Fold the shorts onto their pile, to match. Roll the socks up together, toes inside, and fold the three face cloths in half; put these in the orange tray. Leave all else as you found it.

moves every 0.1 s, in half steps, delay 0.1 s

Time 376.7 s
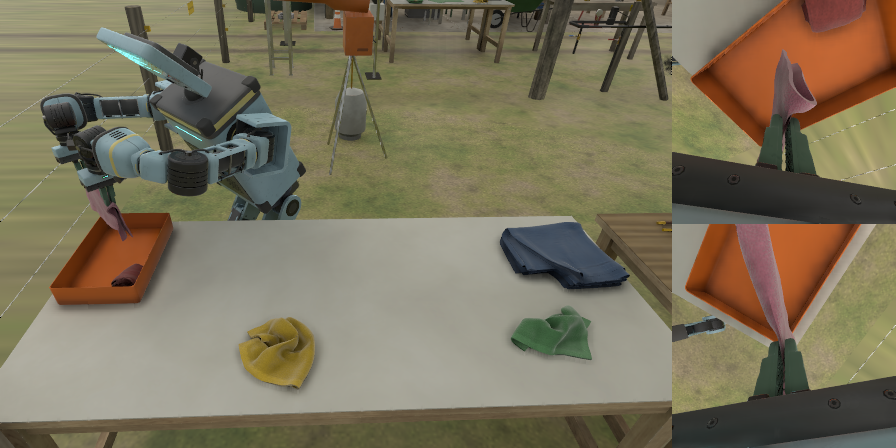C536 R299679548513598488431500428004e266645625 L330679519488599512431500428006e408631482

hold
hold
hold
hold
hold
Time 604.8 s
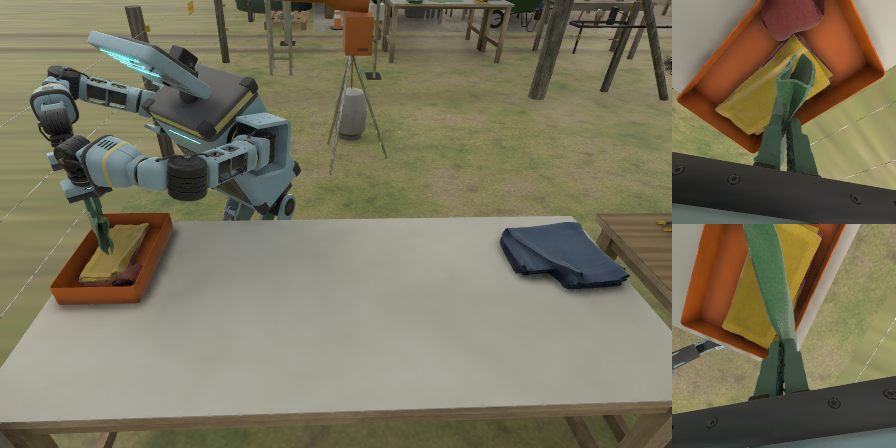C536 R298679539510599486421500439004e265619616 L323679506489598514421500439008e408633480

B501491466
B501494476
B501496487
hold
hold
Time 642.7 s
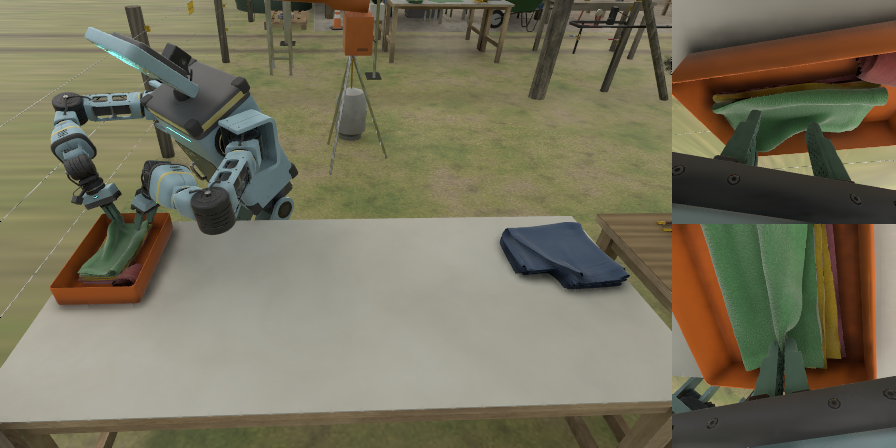C536 R315717546534594493406534495004e262643616 L344706530454589502475489404050e420655471

L486528542511474508500
L487528541511474508500
L487528541511474508500
L489526540508476508500
L493516524506484506500
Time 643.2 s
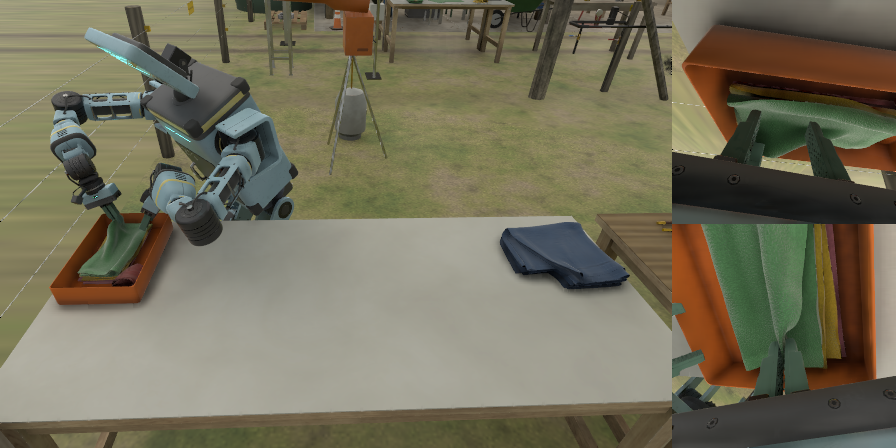C536 R315717546534594492406534495004e262642616 L340714541447585498500498400050e407668476

L497506508
hold
hold
L487502499
L476504499
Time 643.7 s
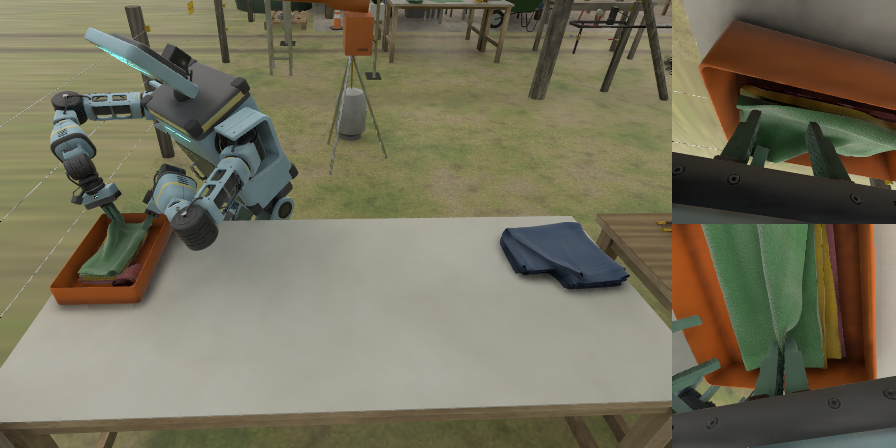C536 R315717546534594492406534495004e262642616 L339715543446584497505500400050e406670477

L470506499e483496506
L472508497e483496506
L472508497e483498506
L473508499
L482508499
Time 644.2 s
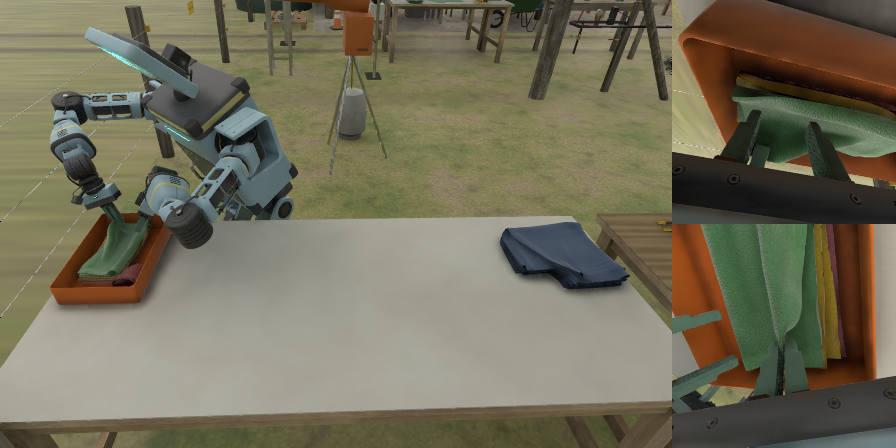C536 R315717546534594493406534495004e262642616 L331717542446584497505500400050e401669478

L492512500
L497514500
L496516499
L494516500
L496514501
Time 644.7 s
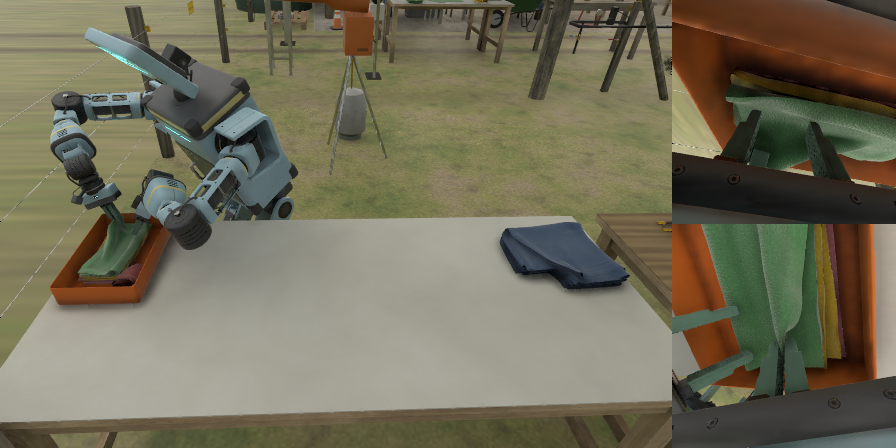C536 R315717546534594492406534495004e262642616 L329720542446584497505500400050e401671479

L497508500
hold
hold
L506500500
L508500500
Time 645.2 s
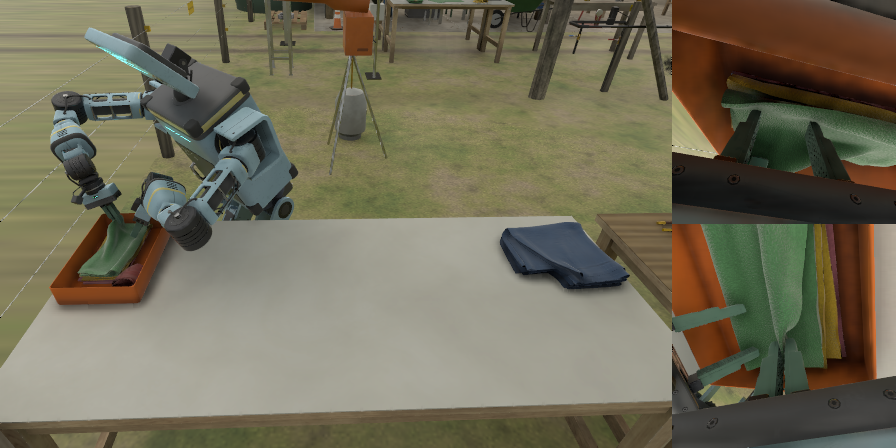C536 R315717546534594492406534495004e262642616 L328722542446584497505500400050e401672479

L511502500
L511502500
L510500501
L510500501
L510500501
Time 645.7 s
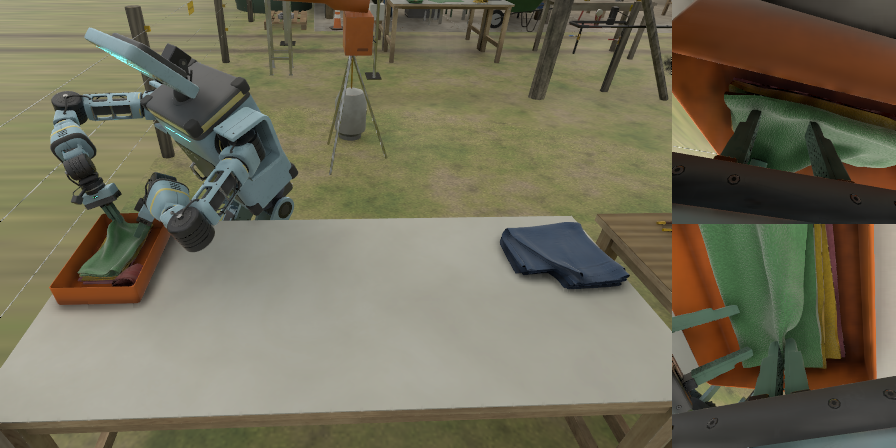C536 R315717546534594492406534495004e262642616 L332723543446584497505500400050e403673479

L510500501
hold
L501502499
hold
L500500500
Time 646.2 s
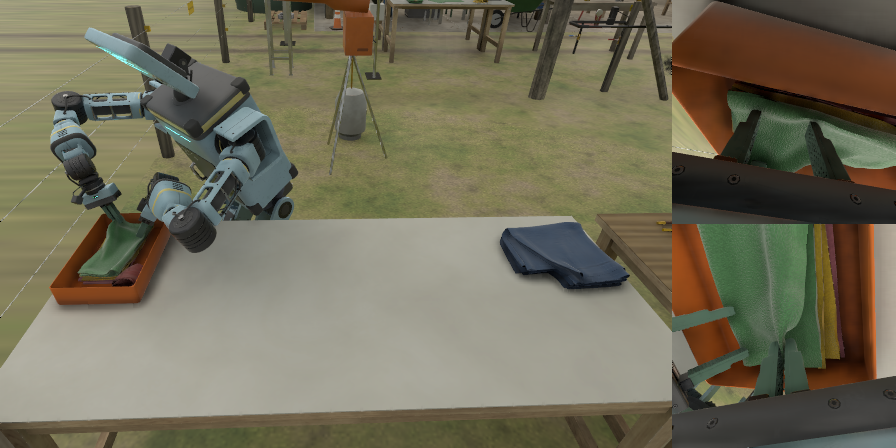C536 R315717546534594492406534495004e262642616 L333723543446584497505500400050e404673478

hold
R501504501 L503500500
R501508504 L506502500
R503508506 L507502501
R503508506 L508502503
R501508504 L508502503
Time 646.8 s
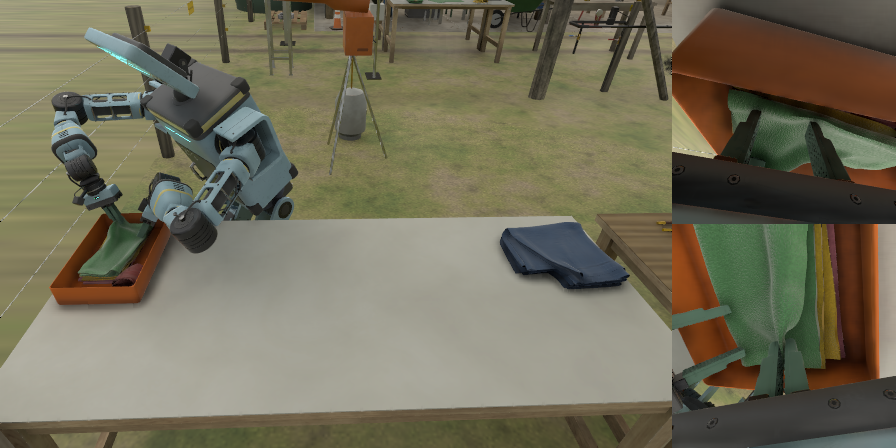C536 R315719547534594492406534495004e262642616 L334723543446584497505500400050e405674478

R501508504 L507502501
R501508504 L507502501
R501508504 L507502501
R501508504 L507502501
R501506504 L507502501
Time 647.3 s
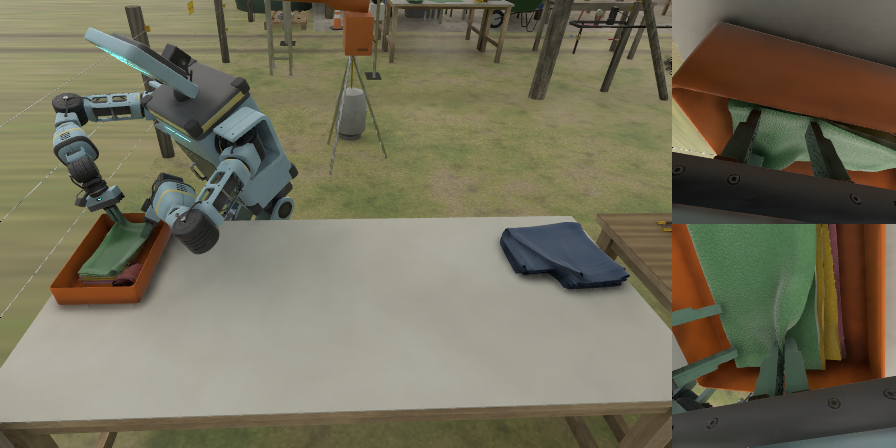C536 R315721548534594492406534495004e262644616 L336723543446584497505500400050e406674478

R500504503 L504502501
hold
hold
hold
R499504501
R497508503
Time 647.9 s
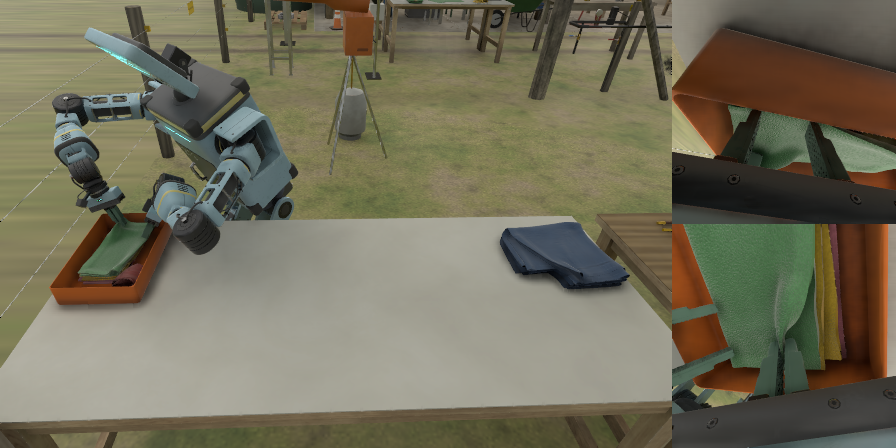C536 R315722548534594492406534495004e262644617 L337724543446584497505500400050e406675478

R496510504
R494508503500500500510
R496504501500500500505
hold
R499498499500500500507
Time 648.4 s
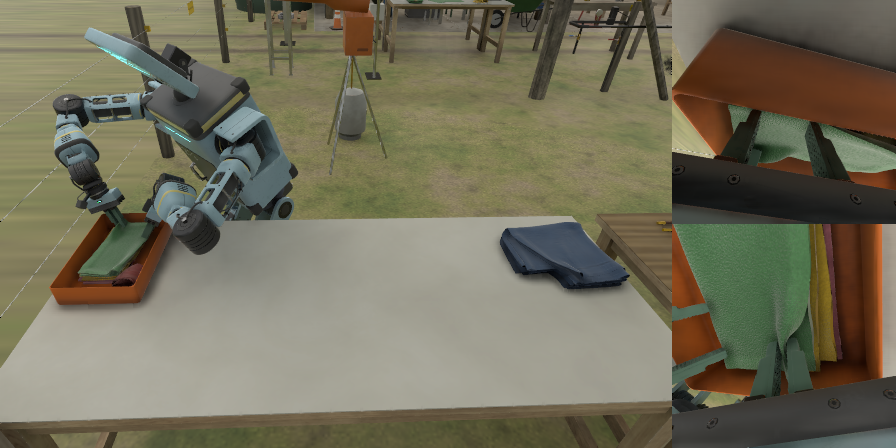C536 R314724549534594492406534495009e261645618 L337724543446584497505500400050e406675478

R497498500501500501519
R497498500500500506500
R497496500499500510512
R497494500499500513500
R494494500500500514505
